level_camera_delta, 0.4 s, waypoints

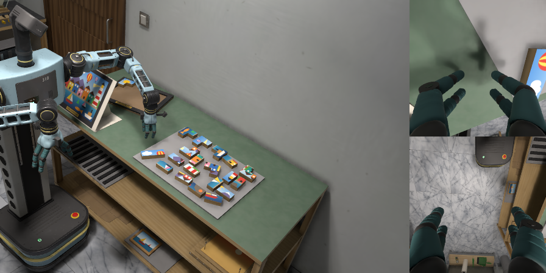R -432 1010 1105, 0 100 0, 58 0 81, 112, tips 19 -66 131, 19 66 131, -19 66 131, -19 -66 131. L -121 1236 1636, -1 100 1, 31 1 -95, 45, tips 18 31 131, 19 -31 131, -19 -30 131, -19 30 131. Base. Camera 1301, 9 59 80, 99 -15 0

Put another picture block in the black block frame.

R500500499500500500500 L543510377500501499499t501500500i500500499m500500499r500500500 B500500500
